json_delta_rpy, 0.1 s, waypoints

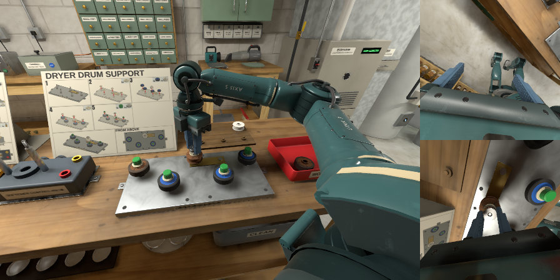R 457 -256 83, -1 0 -100, -99 -10 1, 28. L 310 271 302, 0 1 -100, 0 -100 -1, 110. Base. Head -37 34. Camera 100 -52 388, 66 -49 -56, -60 -80 0

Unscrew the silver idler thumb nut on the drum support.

{"right": {"position": {"x": -0.3, "y": -2.1, "z": 0.7}, "rotation": {"roll": 0.0, "pitch": 0.0, "yaw": 26.0}, "grip": 0.00}, "left": {"position": {"x": 0.3, "y": -0.3, "z": -0.2}, "rotation": {"roll": -0.3, "pitch": -0.2, "yaw": 0.0}}, "base": {"forward": 0.4, "left": 0.0, "turn_left": 0.0}, "head": {"pan": 0.1, "tilt": 0.0}}
